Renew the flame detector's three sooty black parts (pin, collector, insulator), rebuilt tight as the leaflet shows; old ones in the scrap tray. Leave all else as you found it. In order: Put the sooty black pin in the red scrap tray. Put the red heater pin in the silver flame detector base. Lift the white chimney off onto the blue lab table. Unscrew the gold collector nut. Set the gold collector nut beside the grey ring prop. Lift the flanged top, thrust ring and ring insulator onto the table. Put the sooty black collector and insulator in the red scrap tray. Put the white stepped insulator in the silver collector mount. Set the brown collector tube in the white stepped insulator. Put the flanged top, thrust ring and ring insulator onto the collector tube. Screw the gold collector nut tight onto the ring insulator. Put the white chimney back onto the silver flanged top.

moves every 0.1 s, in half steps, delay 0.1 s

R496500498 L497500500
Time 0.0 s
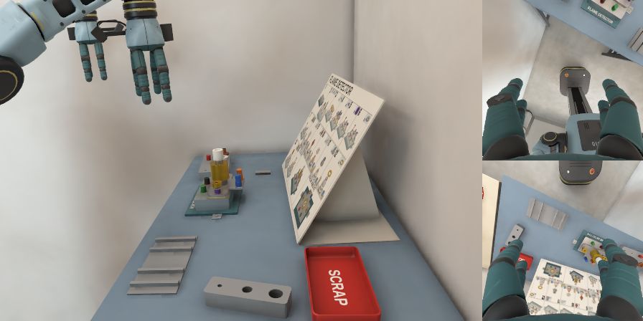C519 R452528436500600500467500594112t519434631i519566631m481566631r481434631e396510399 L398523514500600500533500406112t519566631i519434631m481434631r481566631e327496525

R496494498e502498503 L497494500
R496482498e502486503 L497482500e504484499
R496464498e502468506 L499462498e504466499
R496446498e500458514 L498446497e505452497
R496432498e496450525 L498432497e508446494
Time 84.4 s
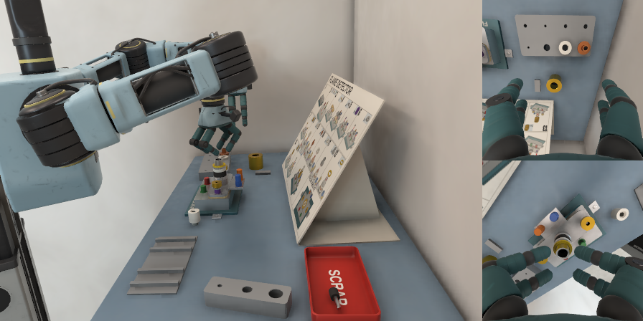C519 R477579489500600500429500429027t519478610i519522609m481522609r481478609e489517413 L491570556500600500501500600109t518563631i519437631m481437631r481563631e414515549

R499544498 Lt500489500i500511500m500511500r500489500
R499548498502502499500 Lt500489500i500511500m500511500r500489500
R499544498 Lt500489495i500512495m500511496r500489496
R498534497 Lt500489489i500512490m500511491r500489491
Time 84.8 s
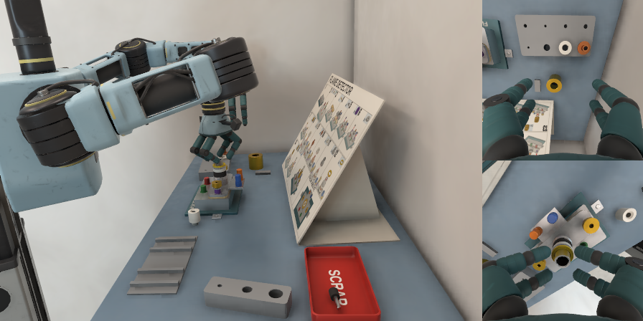C519 R477586489500600500429500429027t519478610i519522609m481522609r481478609e489520414 L491570556500600500501500600079t518547631i519452631m481452631r481548631e414515549

R498522497 Lt500484482i500517482m500515484r500485484
R498512497 Lt500486485i500514485m500515484r500485484
Lt500489489i500511488m500512487r500488487
Lt500492494i500508492m500509491r500491491
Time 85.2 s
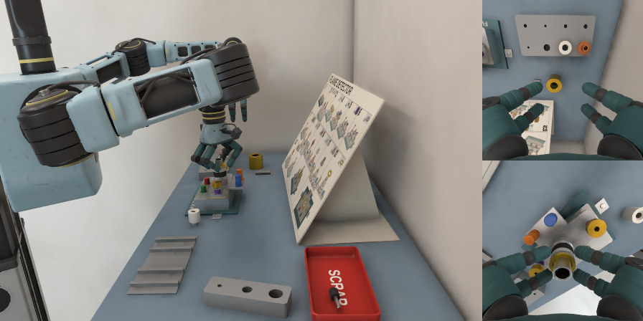C519 R477590489500600501429501430027t519478610i519522609m481522609r481478609e490521414 L491570556500600500501500600042t519529613i519470615m481469616r481531616e414515549

Lt501500500i500501499m500500499r500500499
Lt500496498i500507497m500508497r500492497
Lt500498499i500503498m500502498r500498498
Lt499498498i500502498
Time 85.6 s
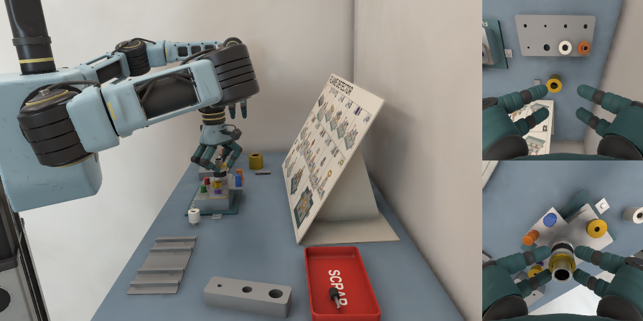C519 R477590489500600501429501430027t519478610i519522609m481522609r481478609e490522414 L491570556500600500501500600031t519524610i519476610m481476611r481524611e414515549

Lt499499499i500502499m500502498r500498498
Rt500506500i500495500m500495500r500505500 Li500501500m500501500r500499500
Lm500501500r500499500
Rt500506500i500495500m500495500r500505500
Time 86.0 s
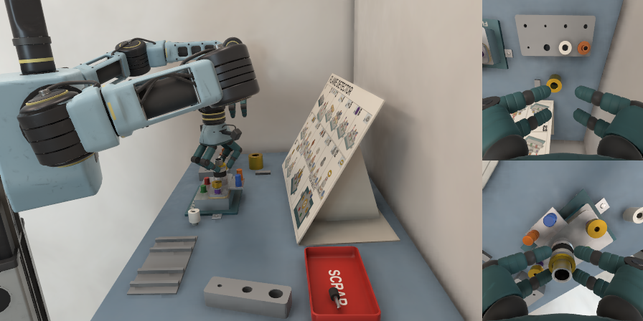C519 R477590489500600501429501430020t519483610i519519609m481519609r481481609e490522414 L491570556500600500501500600028t518522609i519478609m481478609r481522609e414515549

Rt500506500i500495500m500495500r500505500
Rt500506500i500495500m500495500r500505500
Rt500500499i500495500m500497500r500505500
Rt500502498i500498498m500497498r500502498
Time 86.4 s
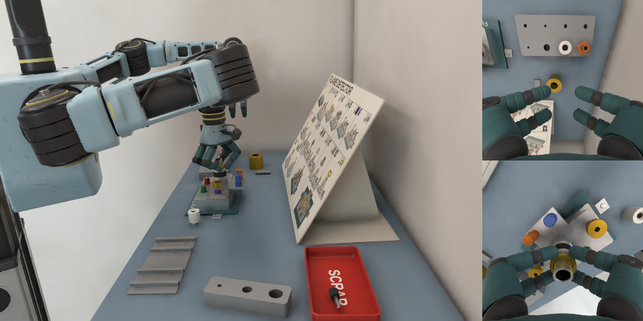C519 R477590489500600501429501430011t519487610i519514610m481515610r481486610e490522414 L491570556500600500501500600028t518522609i519478609m481478609r481522609e414515549

Rt500506495i500492494m500491493r500508494
Rt500511492i500487489m500485488r500514488
Rt500510492i500485488m500484487r500516487
R499496498r500514488
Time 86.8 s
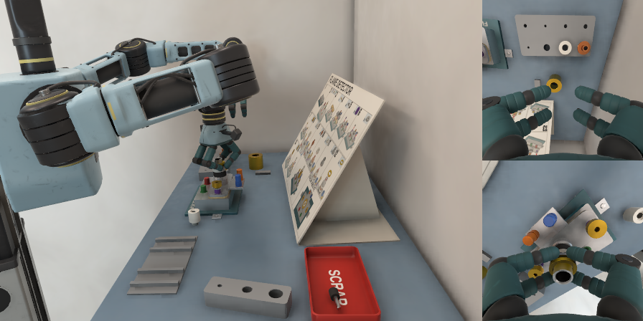C519 R477590489500600501429501430007t519489608i519512608m481514608r481487608e490522414 L491570556500600500501500600028t518522609i519478609m481478609r481522609e414515549

R499490498
R500482497
R499470496
R505464489
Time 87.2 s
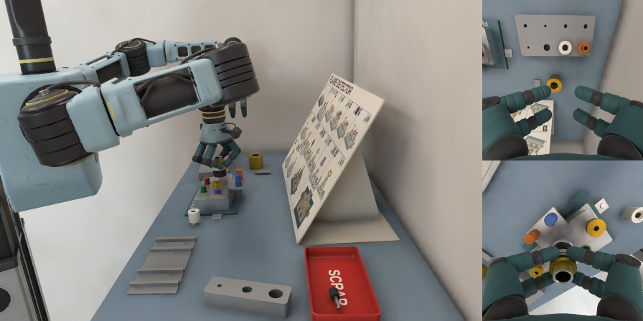C519 R477588489500600501429501430007t519489608i519512608m481514608r481487608e490521414 L491570556500600500501500600028t518522609i519478609m481478609r481522609e414515549

R511466478500504500500
R521478461500514500500
R527492440500528500500e515488448
R531506425500538500500e516486435
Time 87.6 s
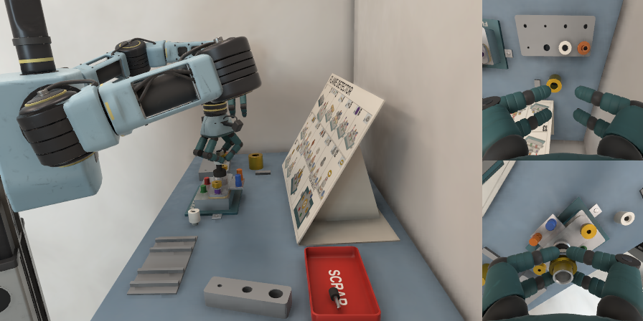C519 R479584484500600501425501434007t519489608i519512608m481514608r481487608e491518408 L491570556500600500501500600028t518522609i519478609m481478609r481522609e414515549

R528518417498546501500e517494427 Le505496494
R524526415498548501500
R521534417498550501500
R519540419500550500500
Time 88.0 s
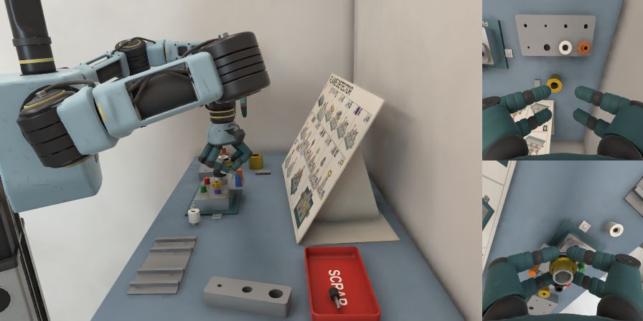C519 R484588471500600501410501456007t519489608i519512608m481514608r481487608e494518396 L491570556500600500501500600028t518522609i519478609m481478609r481522609e414515549

R517546420500552500500
R514548422500552500500
R512552423498550501500
R510556430498548501500
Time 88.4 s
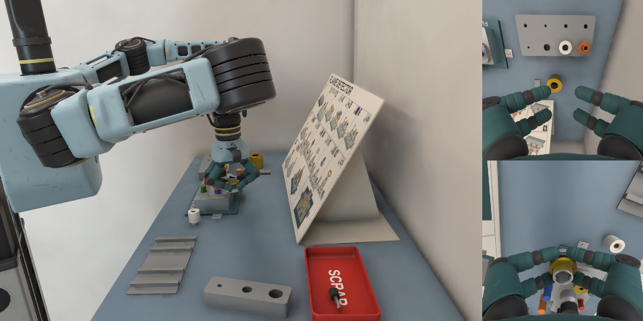C519 R487596458500600501401501484007t519489608i519512608m481514608r481487608e494520384 L491570556500600500501500600028t518522609i519478609m481478609r481522609e414515549

R509564433498546501500
R506568445500540500500
R504564463500526500500
R501554480
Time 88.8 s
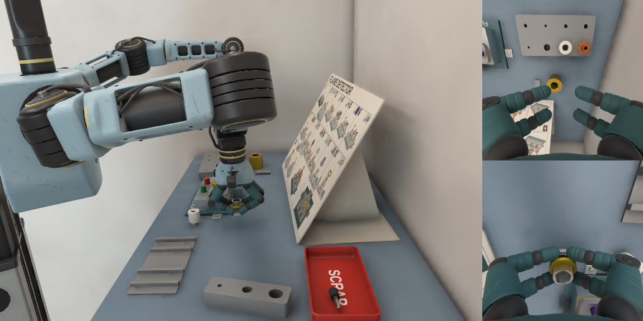C519 R488607449500600501400500507007t519489608i519512608m481514608r481487608e494525377 L491570556500600500501500600028t518522609i519478609m481478609r481522609e414515549

R500538493
R499522498
R499510498
hold
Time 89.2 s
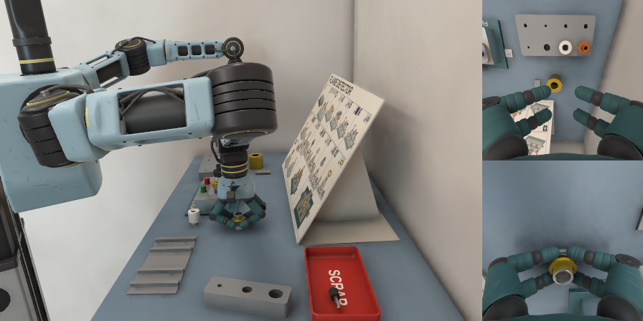C519 R488612448500600500400500509007t519489608i519512608m481514608r481487608e495527377 L491570556500600500501500600028t518522609i519478609m481478609r481522609e414515549

hold
Rt500508494i500489491m500486489r500513490
R497500500t500503498i500495497m500494496r500506496
Rt500499500i500501500m500501500r500499500
Rt500497500i500503500m500503500r500497500
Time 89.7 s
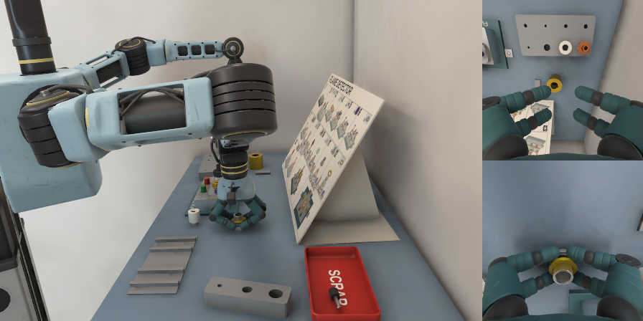C519 R488612448500600501400500509008t519488608i519513608m481514609r481487608e495527377 L491570556500600500501500600028t518522609i519478609m481478609r481522609e414515549

Rt500495500i500505500m500505500r500495500
Rt500490500i500509500m500509500r500491500
Rt500490500i500509500m500509500r500491500
Rt500494501i500506501m500504500r500495500
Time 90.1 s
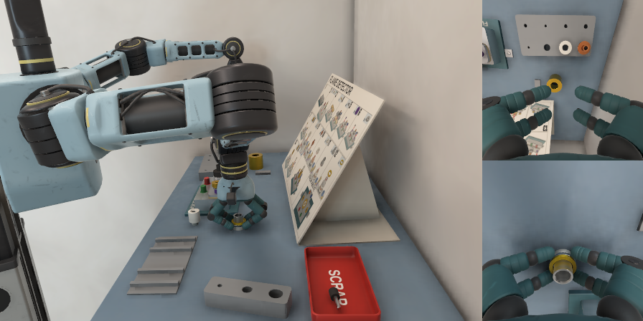C519 R488612448500600501400500509025t519479608i519521608m481522609r481479609e495527377 L491570556500600500501500600028t518522609i519478609m481478609r481522609e414515549

R499498498t500499501i500502501r500499500
R499492498m500498501e500490503
R499482498i500499500m500499500
R499464498i500499500m500499500
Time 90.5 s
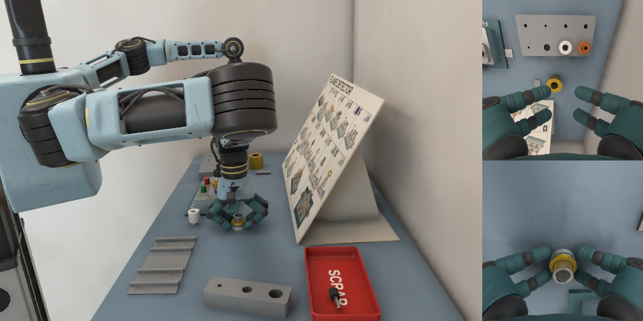C519 R488611448500600501400500509029t519478609i519523609m481522609r481477609e495526377 L491570556500600500501500600028t518522609i519478609m481478609r481522609e414514549

R498448501
R495436513500506500500
R491432528500512500500
R482428554500522500500
